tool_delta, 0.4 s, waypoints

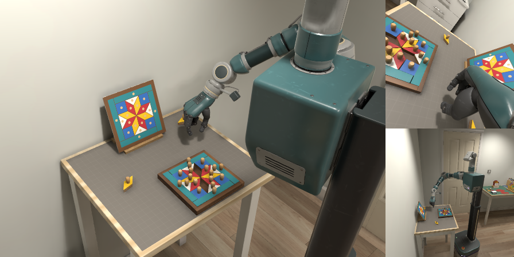R 40 853 1110, -1 100 -1, -89 -1 -46, 16, tips 15 26 124, 15 69 126, 6 44 74, -10 41 66, -21 39 60. Camera 923, 2 61 80, 100 -3 0

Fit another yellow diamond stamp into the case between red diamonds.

R355473511501499484501t500500500i500499500m500500500r500500499l500500500
